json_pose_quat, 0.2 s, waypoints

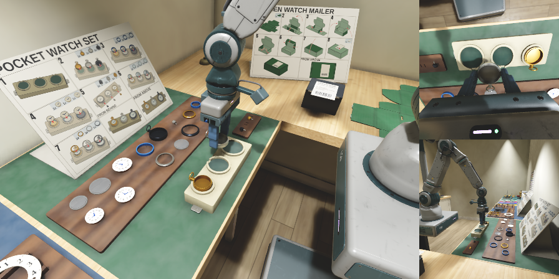R 463 30 93, 1 0 -100, 8 100 0, 49. Base. Camera 301 467 468, 31 -71 -64, -91 -41 2
{"arm": {"position": [0.463, 0.030, 0.093], "rotation": [0.004, 0.038, 0.999, -0.001], "gripper": 0.049}, "base": [0.000, 0.000, 0.000]}

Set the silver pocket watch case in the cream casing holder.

{"arm": {"position": [0.449, 0.063, 0.088], "rotation": [0.003, 0.037, 0.999, 0.001], "gripper": 0.044}}
